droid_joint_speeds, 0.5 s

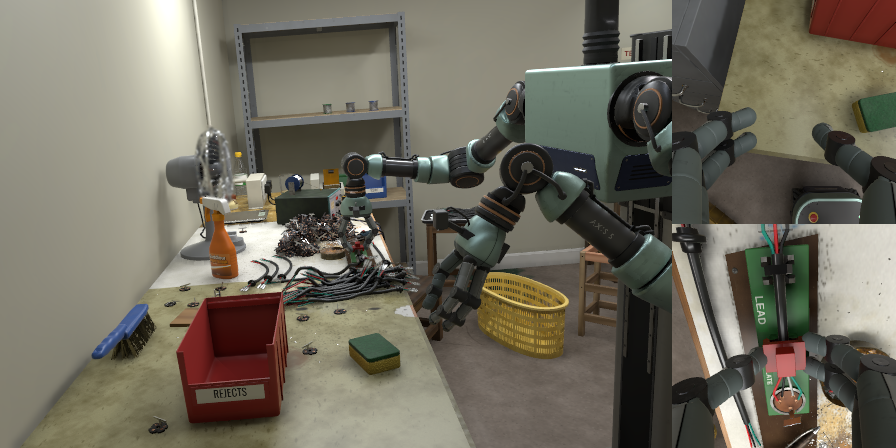R joints 11 54 86 54 -98 5, 454 -540 40, 2 0 -100, 99 -14 2, 27, tips 0 -21 144, 12 22 146, -12 23 146. L joints 9 38 133 37 -99 115, 496 306 172, 56 -4 -83, -3 -100 3, 47, tips 0 33 145, 12 -31 146, -12 -31 146. Torso joints 631. Base. Camera 748 1084 502, -14 -96 -23, -98 16 -7

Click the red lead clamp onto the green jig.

[0.00, -0.07, -0.07, -0.07, 0.04, -0.05, 0.90, 0.000, 0.000, 0.000, 0.000, 0.000, 0.000, 0.000, 0.000, 0.000, 0.02, -0.05, -0.01, -0.03, -0.03, -0.03, 0.63, 0.000, 0.000, 0.000, 0.000, 0.000, 0.000, 0.000, 0.000, 0.000, -0.001, 0.000, 0.000, 0.000]
